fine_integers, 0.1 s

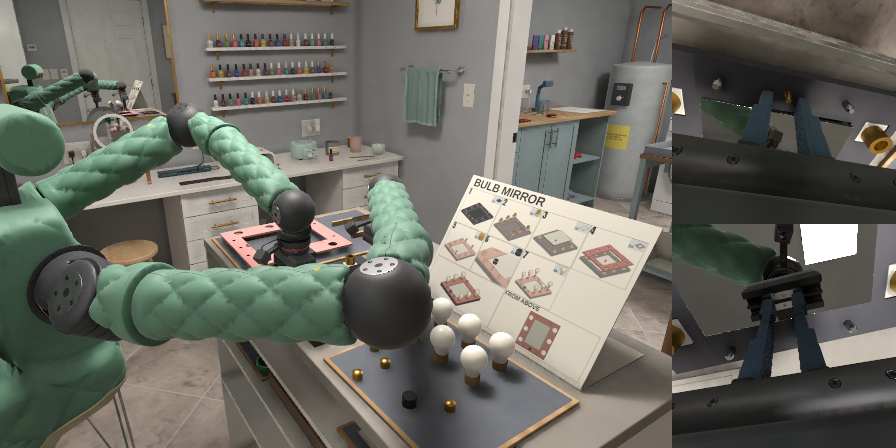R 632 -507 33, 3 4 -100, 38 92 5, 23. L 411 -415 33, 1 5 -100, 38 92 5, 24. Base. Camera -282 -1038 552, 76 55 -35, 59 -81 -2
63233,-50659,3316,6054,30620,739,2321,41089,-41471,3337,-6078,-30773,-823,2408,0,0,0

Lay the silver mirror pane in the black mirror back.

63103,-50697,3323,6063,30752,765,2286,41183,-41568,3482,-6104,-30883,-763,2403,1,-2,-5
